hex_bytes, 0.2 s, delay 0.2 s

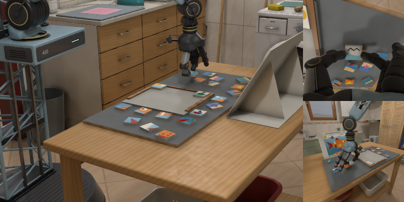R 147 610 1981, 2 100 6, 42 -6 90, 39, tips 0 -33 158, 30 113 166, 0 30 160, -30 114 166. Camera 667, -1 35 94, 100 3 0

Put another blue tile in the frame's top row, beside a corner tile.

6A26AE7ED7DA7A4CF3D71800800800800800800800800800800800800
